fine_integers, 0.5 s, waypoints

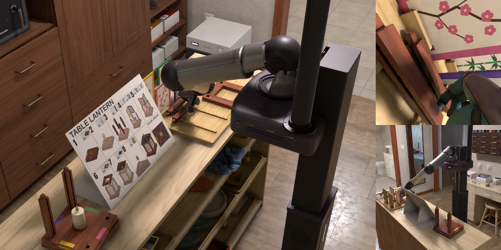R 537 -337 882, -1 -56 -83, 100 -1 0, 15, tips 15 25 124, 15 68 126, 6 44 74, -10 40 66, -21 39 60. Base. Camera -353 1294 2148, 39 -70 -60, -87 -49 0
53680,-33733,88232,18907,18713,-5869,1510,1526,2547,12428,1523,6751,12575,586,4363,7411,-980,4010,6593,-2097,3940,5969,0,0,0

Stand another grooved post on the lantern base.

53682,-33735,88235,18907,18713,-5869,715,1487,3035,12430,1574,5917,12460,577,4333,7353,-984,4038,6587,-2071,3942,5984,-16,-4,0
